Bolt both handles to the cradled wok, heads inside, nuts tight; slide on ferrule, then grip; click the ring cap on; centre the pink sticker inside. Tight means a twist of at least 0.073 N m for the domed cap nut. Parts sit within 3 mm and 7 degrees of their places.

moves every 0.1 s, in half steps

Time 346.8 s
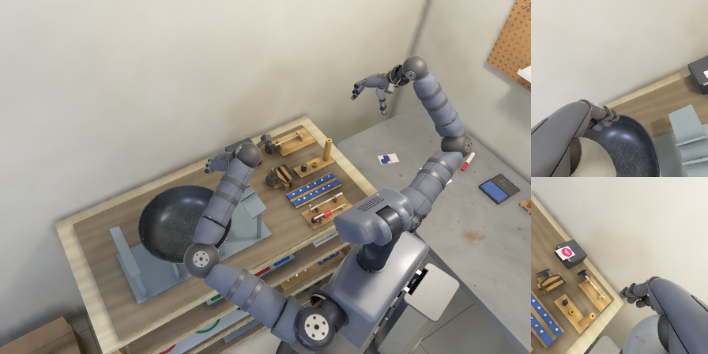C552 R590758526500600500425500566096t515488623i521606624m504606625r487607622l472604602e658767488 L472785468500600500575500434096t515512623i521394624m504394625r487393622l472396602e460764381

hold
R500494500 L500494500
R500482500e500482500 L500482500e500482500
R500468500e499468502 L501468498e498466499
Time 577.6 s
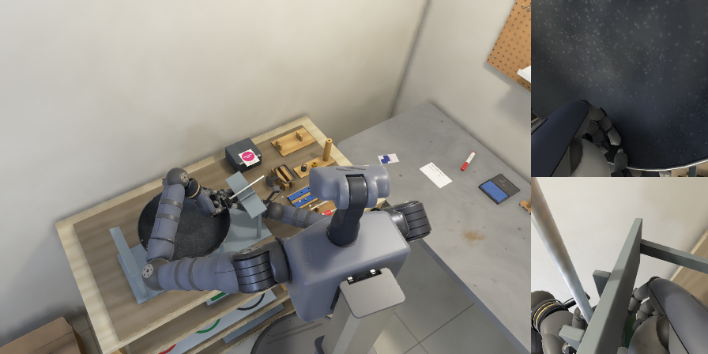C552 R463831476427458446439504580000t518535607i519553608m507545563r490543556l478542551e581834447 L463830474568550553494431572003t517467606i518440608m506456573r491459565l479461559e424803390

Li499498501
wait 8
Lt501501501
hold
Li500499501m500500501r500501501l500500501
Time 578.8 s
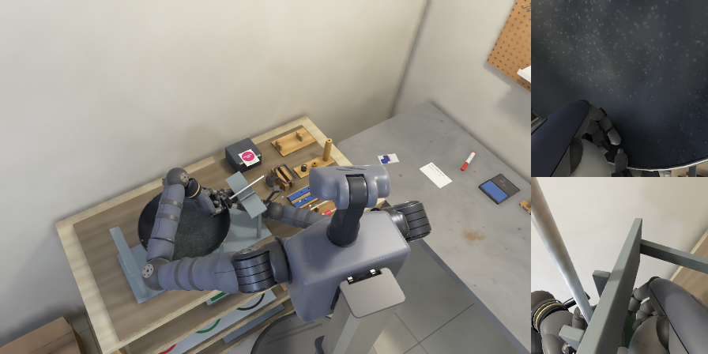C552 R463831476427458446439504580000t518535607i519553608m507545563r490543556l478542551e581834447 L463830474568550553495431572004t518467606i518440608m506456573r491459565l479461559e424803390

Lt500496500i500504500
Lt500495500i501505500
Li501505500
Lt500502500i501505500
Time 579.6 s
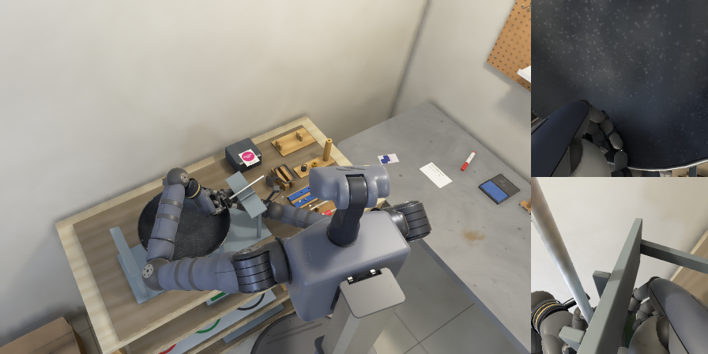C552 R463831476427458446439504579000t517535607i519553608m507545563r490543556l478542551e580834447 L463830474568550553495431572000t518465606i519446607m506456573r490460565l479461559e424803390

Lt500495499i500503499m500500497r500500497
Lt500496499m500500497r500500497l500500498
Lm500500497l500499498
Lm500500497r500499498
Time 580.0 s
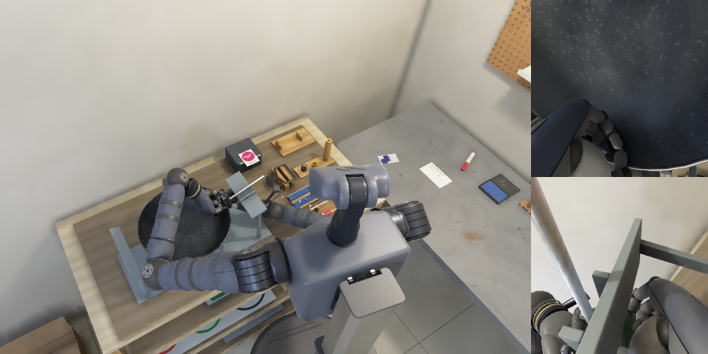C552 R463831476427458446439504579000t517535607i519553608m507545563r490543556l478542551e581834447 L463830474568550553495431572000t518464606i519446608m506456569r490460562l478460556e424803390

L502502501520514518500l500499498
L500502500553536544500m500500498r500499499
L501502498572550559500
L501502498578554566500
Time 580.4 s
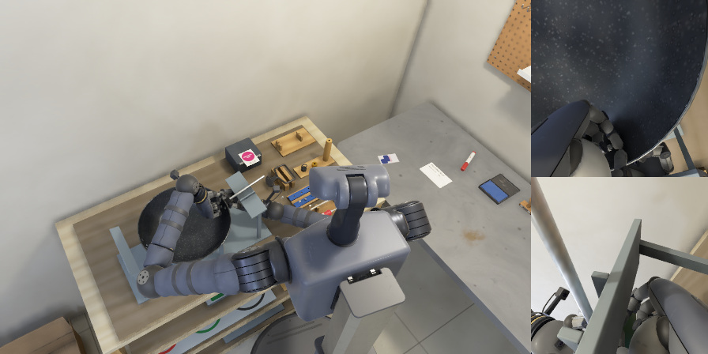C552 R463831476427458446439504579000t517535607i519553608m507545563r490543556l478542551e580834447 L463830474566551555536414536000t518464606i519446608m506456567r490459561l478459554e422801383

L500502500580554567500
L499504502579554564500
L497502501579554564500e489466418
L497502501580554567500
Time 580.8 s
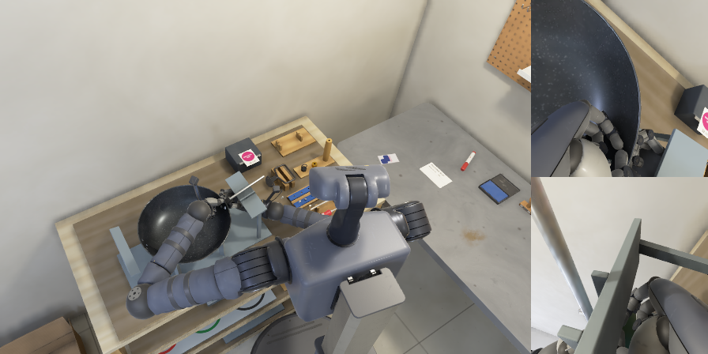C552 R463831476427458446439504579000t517535607i519553608m507545563r490543556l478542551e581834447 L462830475565549558574442466000t519464606i519447608m506456567r490459561l478459554e419796366

L503502499558540550500
L503502497527518523500
hold
hold
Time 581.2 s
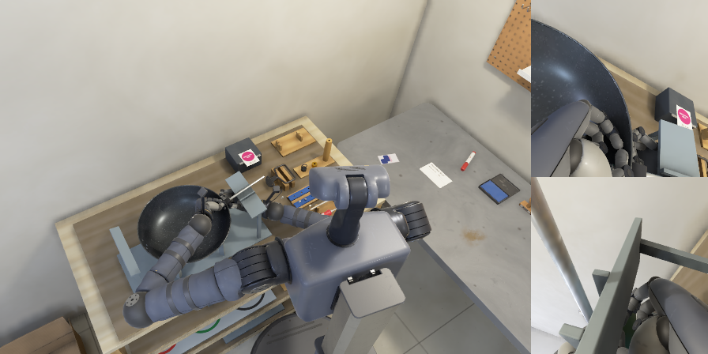C552 R463831476427458446439504579000t517535607i519553608m507545563r490543556l478542551e581835447 L462830475564549559576464447000t520464606i519446607m506456567r490459561l478459554e419793359

hold
hold
L501502498472480474500t498498499
L499502497442460450500t499499500i500501500
L501502498426450440500t500501500i500499500
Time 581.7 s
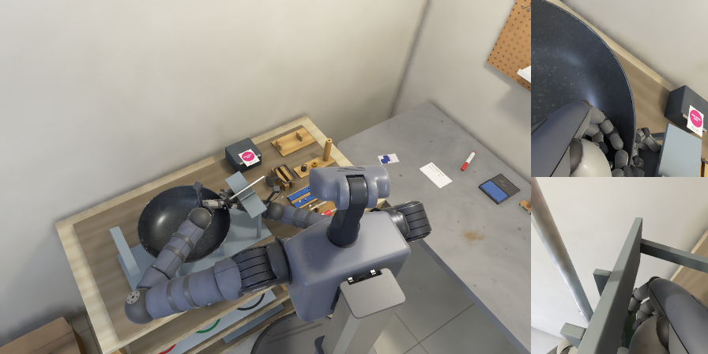C552 R463831476427458446439504580000t517535607i519553608m507545563r490543556l478542551e581835447 L462830474565549558574441467000t519464607i519447607m506456567r490459561l478459554e418795364

L503500499422448439500t501502500i500497500e507528578
L503498499423448437500t501504500i500495500
L503498499423448437500i499496500
L501496498421448436500
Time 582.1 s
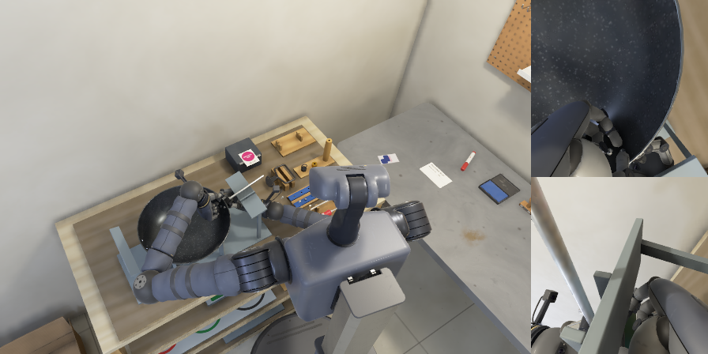C552 R462830476427458446439504579000t517535607i519553608m507545563r490543556l478542551e580834447 L463830474566551555537414534003t520468607i519442607m506456567r490459561l478459554e421800380

L500494500426450440500t499501500i499498500m500500501r500500501l500500501
L503498503447464456500t499499500i500498500m500500502r500500502
L505500504471480476500m500500505l501502503
L502500501489492491500t499499500r500500502
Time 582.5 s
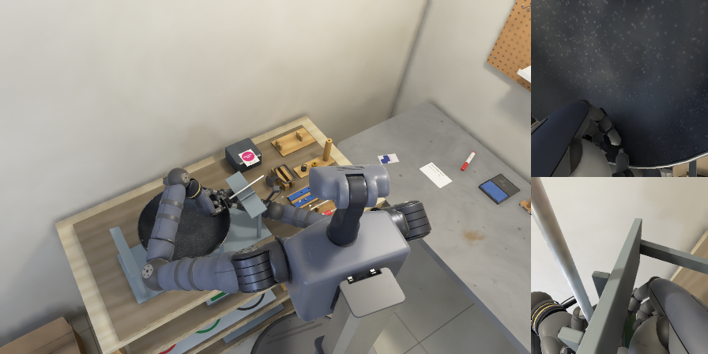C552 R462831476427458446439504579000t517535607i519553608m507545563r490543556l478542551e581834447 L463830474568550553496430571004t519467606i518440607m506456569r490459562l478460556e424803390

Lt499499500m500500502r500500502l500501502
L502502501500500500500m500500501l500500501
L502502501i499499501r500500501
Lt499500500m500500501
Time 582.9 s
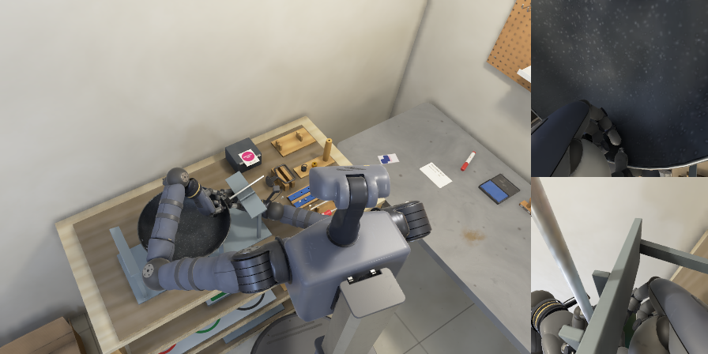C552 R463831476427458446439504579000t517535607i519553608m507545563r490543556l478542551e581834447 L463830474568550553495431572003t518466606i518440607m506456572r490459564l479461558e424803390

hold
Li499498501
Lt500498501i500501501m500500502r500500502l500500502
Lt500496501i500504501
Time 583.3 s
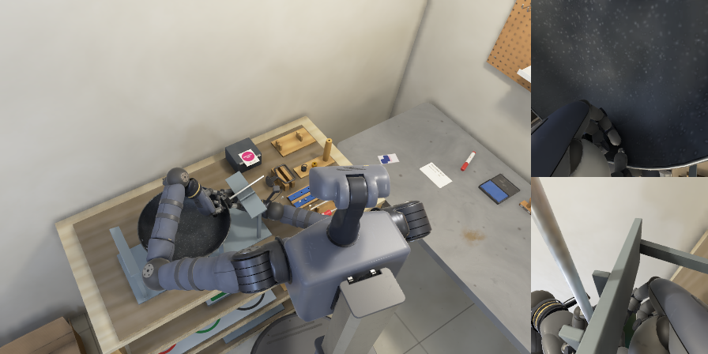C552 R463831476427458446439504579000t517535607i519553608m507545563r490543556l478542551e580834447 L463830474568550553495431572002t517466606i518441608m506457573r490459565l479461558e424803390

Lt500496500
Lt500502500i501505500
Li501506499
Lt500500499i500502499
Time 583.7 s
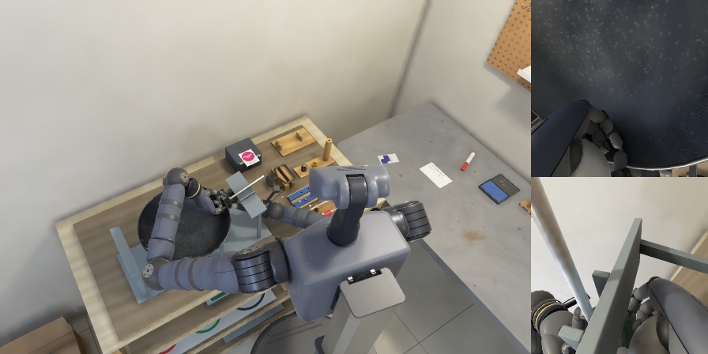C552 R463831476427458446439504580000t517535607i519553608m507545563r490543556l478542551e580834447 L463830474568550553495431572000t517465606i519446608m506457574r490459566l479461560e424803390

Lt500496498i500502498m500500498r500500498l500500498
Lm500500497r500500497l501500497
Lt501495499i501503498m500500497
Lt501496499m500500497r500500497l501499497
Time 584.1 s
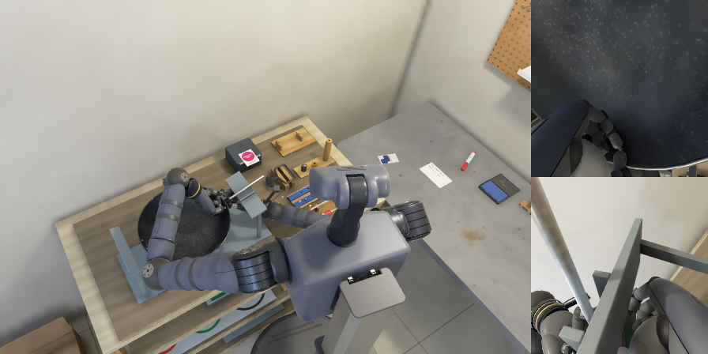C552 R463831476427458446439504579000t517535607i519553608m507545563r490543556l478542551e580834447 L463830474568550553495431572000t517464606i519446608m506456571r491459563l479461557e424803390

Lm500500497r500500497
Lm500500497
L500500500502500501500
L500502500525518522500i500504498r499499499l500500499
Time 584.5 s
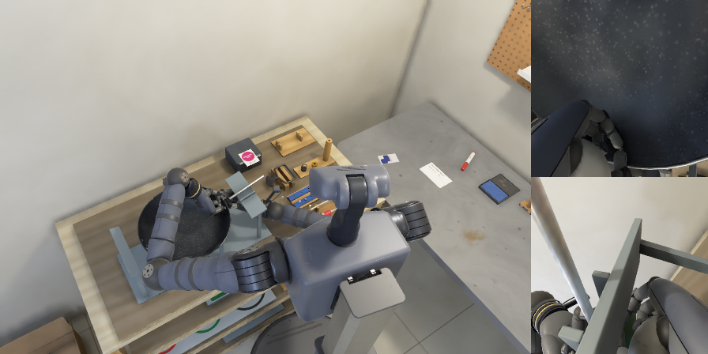C552 R463831476427458446439504580000t517535607i519553608m507545563r490543556l478542551e580834447 L463830474568550553497429570000t518464606i519446608m506456568r491459561l479460555e424803390

L498502499557540548500
L499502497575552562500
L501502498580554565500
L500502500579554564500
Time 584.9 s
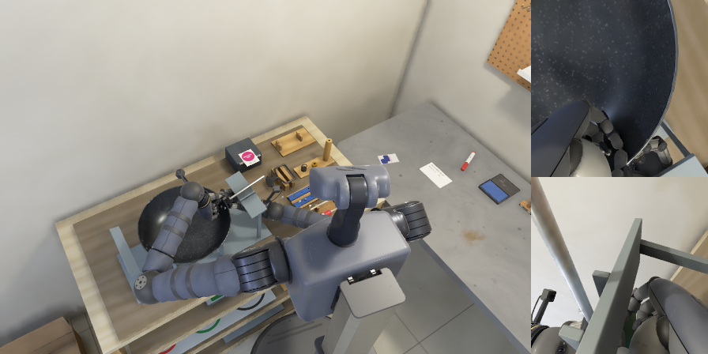C552 R463831476427458446439504579000t517535607i519553608m507545563r490543556l478542551e580834447 L463830474566550556552416514000t519464606i519446607m506457567r490459560l479460554e421800378

L499502502578554566500e484468418
L499502502580554567500t499497499
L499502502577552563500
L503502499554536542500
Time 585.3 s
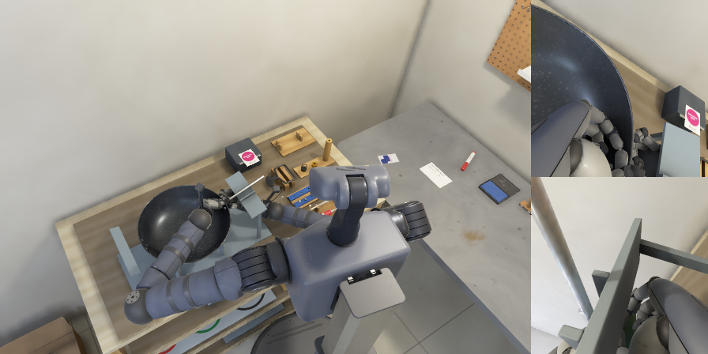C552 R463831476427458446439504579000t517535607i519553608m507545563r490543556l478542551e580834447 L462830475565549558576458451000t519464606i519447607m506457567r490459560l479460554e418794362

L503502497521514516500t498497499
hold
hold
hold
hold
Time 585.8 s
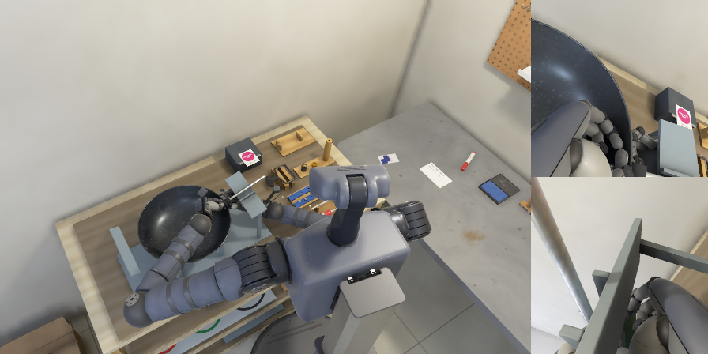C552 R463831476427458446439504579000t517535607i519552607m507545563r490543556l478542551e581834447 L462830475565549559576464446000t519464606i519446607m506457567r490459560l479460554e419793360

L498502499471478476500t498498499i500502500
L499502497441458451500t500499500i500501500
L501502498429450439500t501501500i500498500
Rt502505497i501497498 L501500498425448438500t501503500i500497500
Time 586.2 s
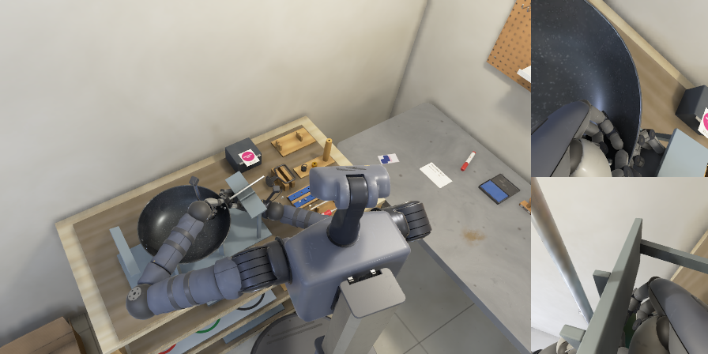C552 R463831476427458446440504580000t517535607i519553607m507545563r490543556l478542551e580834447 L462830474565550558569430483000t519465607i519446607m506457567r490459560l479460554e419796368

L501498498421448436500t500504500i499496500e510522581
L503496499422448434500
L502496501421446436500t499500500i499496500m500500502r500500502l500500502
L502496501426450440500m500499503r500501503
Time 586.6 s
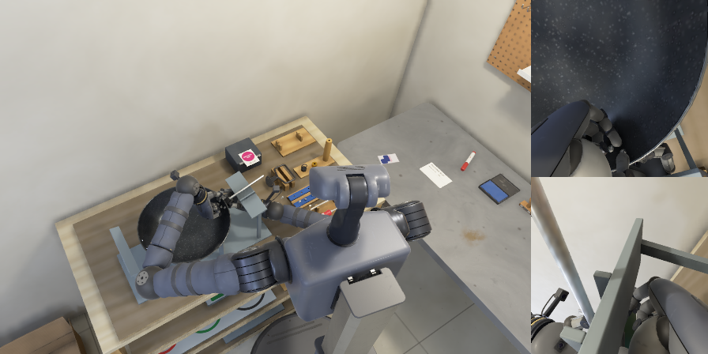C552 R462830476427458446439504580000t517536607i520553607m507545563r490543556l478542551e580834447 L463830474567551555523416550004t519468607i518442607m506457568r490459561l479460555e422801384

Rt501504498 L503496503447464456500t499499500m500499504r500502503
Rt501505498 L503500503471480476500t499500500m500500502r500501503l500500502
L502502501489492491500t499500500m500500502
Li500499501m500500502r500500502l500500502
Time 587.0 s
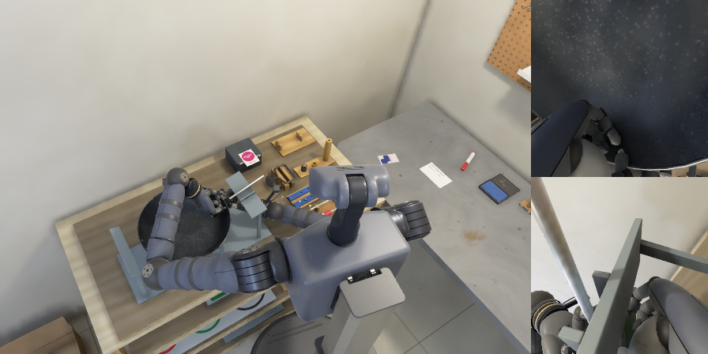C552 R462831476427458446439504580000t517536607i520553607m507545563r490543556l478542551e580834447 L463830474568550553494431572004t518467606i518440607m507456571r490460564l478460557e424803390

Lr500500501
Lm500500502
Lt499500500l501501501
hold
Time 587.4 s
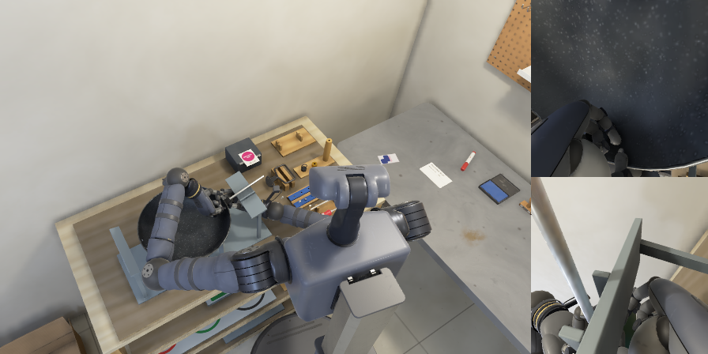C552 R463831476427458446439504579000t517536607i520553607m507545563r490543556l478542551e580834447 L463830474568550553495431572004t518467606i518440608m507456574r490460565l478460559e424803390

hold
Li499499501
hold
hold
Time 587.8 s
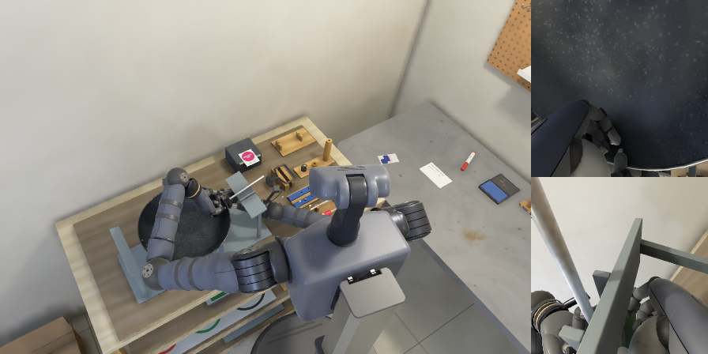C552 R463831476427458446439504579000t517536607i520553607m507545563r490543556l478542551e580834447 L463830474568550553495431572003t517467606i518440608m507456574r490460566l479461559e424803390

hold
Lt501500500
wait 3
Li499498500
hold
hold
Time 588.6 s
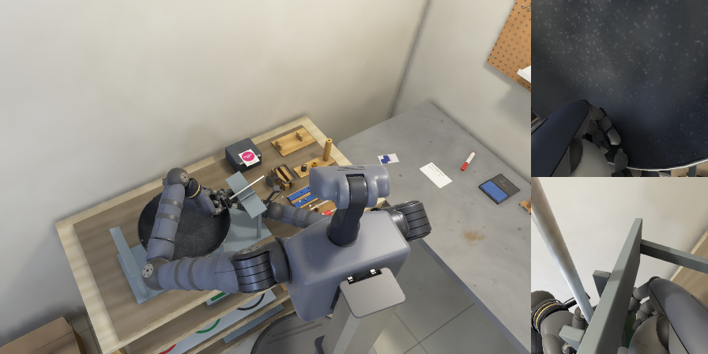C552 R463831476427458446439504580000t517536607i520553607m507545563r490543556l478542551e580834447 L463830474568550553495431572004t518466606i518439607m507456574r490460566l479461559e424803390

Lt500501501i499498501
hold
hold
hold
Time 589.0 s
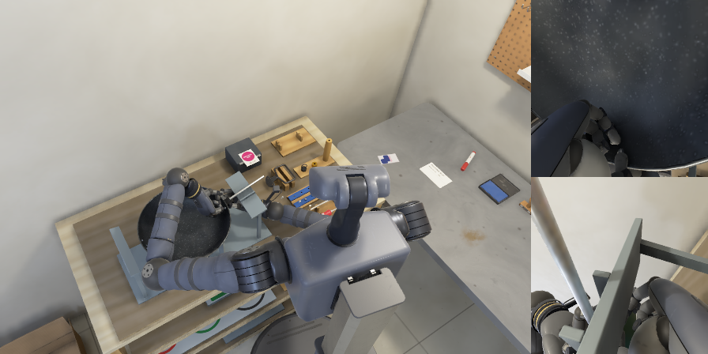C552 R463831476427458446439504579000t517536607i520553607m507545563r490543556l478542551e580834447 L463830474568550553495431572004t518467607i518439607m507456574r490460566l479461559e424803390

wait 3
Lt500501500
Li499499502
hold
hold
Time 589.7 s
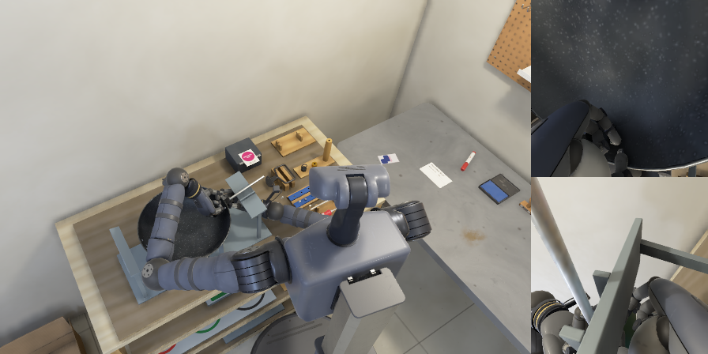C552 R463831476427458446439504579000t517536607i520553607m507545563r490543556l478542551e580834447 L463830474568550553495431572004t518467606i518440608m507456574r490460566l479461559e424803390

hold
Rt502505498
hold
hold
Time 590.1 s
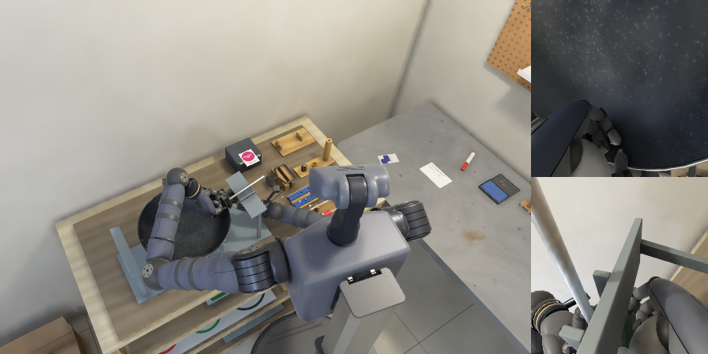C552 R463831476427458446439504580000t517536607i520553607m507545563r490543556l478542551e580834447 L463830474568550553495431572004t518467606i518440608m507456574r490460566l479461559e424803390

Li499498500
hold
Lt500500501
hold
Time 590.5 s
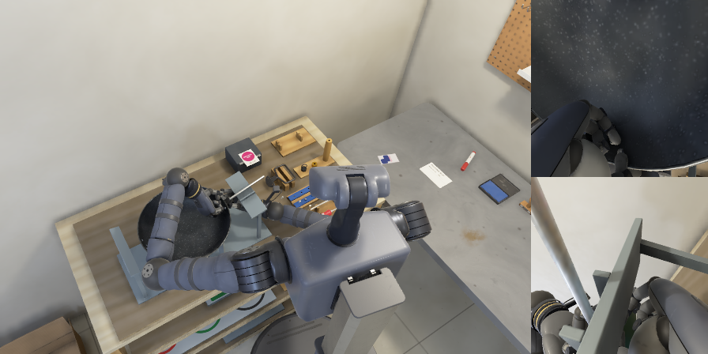C552 R463831476427458446440504580000t517536606i520553607m507545563r490543556l478542551e580834447 L463830474568550553495431572004t518467606i518439608m507456574r490460566l479461559e424803390

hold
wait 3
Lt500500499
hold
hold
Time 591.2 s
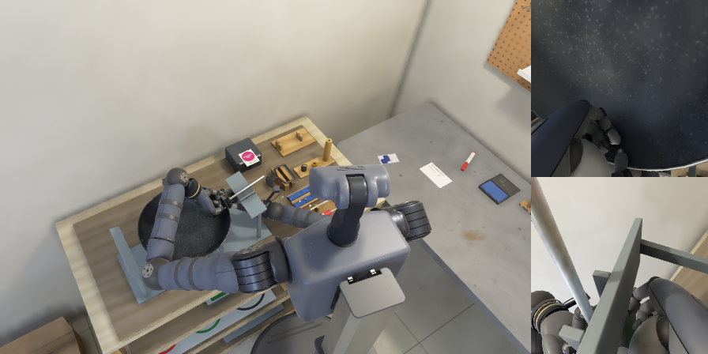C552 R463831476427458446439504579000t517536607i520553607m507545563r490543556l478542551e580834447 L463830474568550553495431572004t518467606i518439608m507456574r490460566l479461559e424803390

hold
Lt500500501
hold
hold
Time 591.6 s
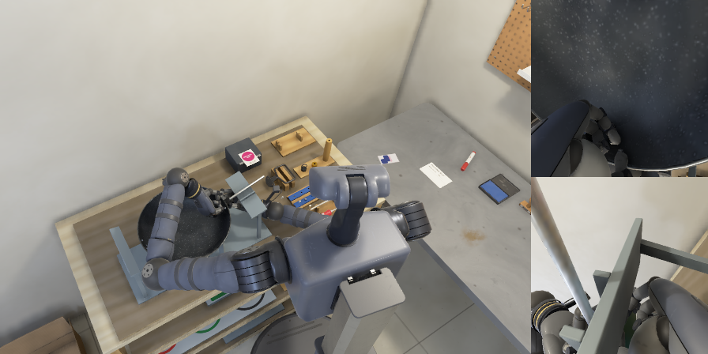C552 R463831476427458446439504580000t517536606i520553607m507545563r490543556l478542551e580834447 L463830474568550553495431572004t518467606i518439608m507456574r490460566l479461559e424803390

hold
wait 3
Li500499501
hold
hold
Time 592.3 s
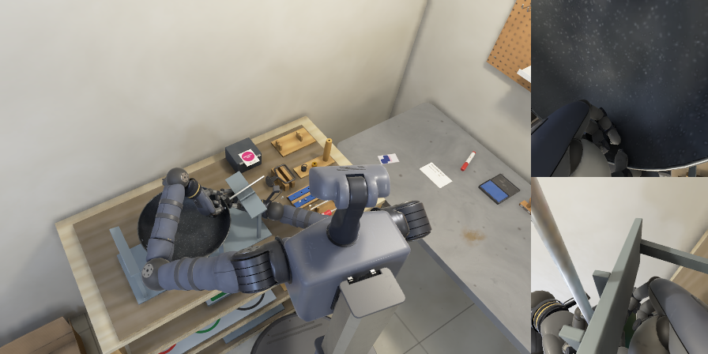C552 R463831476427458446439504580000t517536606i520553607m507545563r490543556l478542551e580834447 L463830474568550553495431572004t518466606i518439608m507456574r490460566l479461559e424803390

Lt499501500
hold
hold
Li499499501
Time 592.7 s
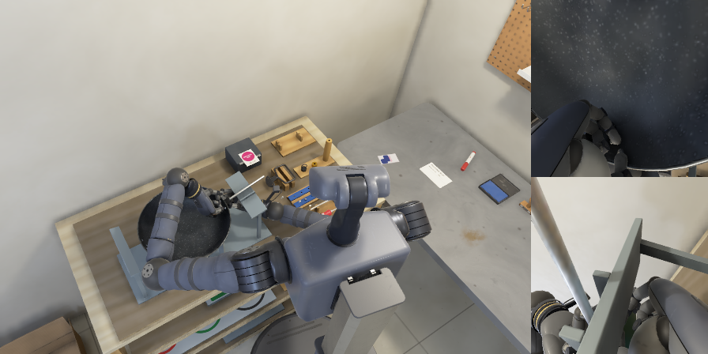C552 R463831476427458446439504580000t517536606i520553607m507545563r490543556l478542551e580834447 L463830474568550553495431572004t517467606i518439608m507456574r490460566l479461559e424803390

hold
hold
hold
hold
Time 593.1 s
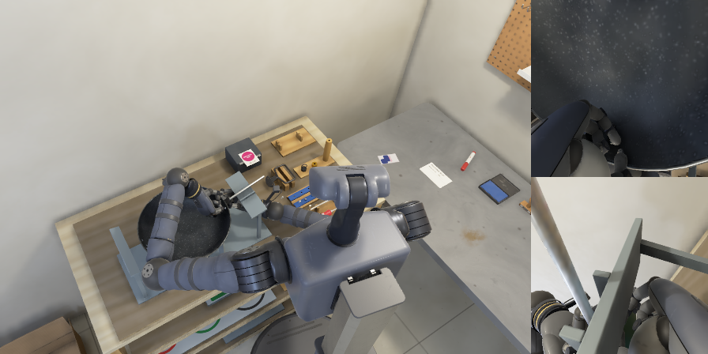C552 R463831476427458446439504579000t517536606i520553607m507545563r490543556l478542551e580834447 L463830474568550553495431572004t517467606i518440608m507456574r490460566l479461559e424803390

Lt500496500i500505500r500500501
hold
Li501505500
Lt501502500i501505500
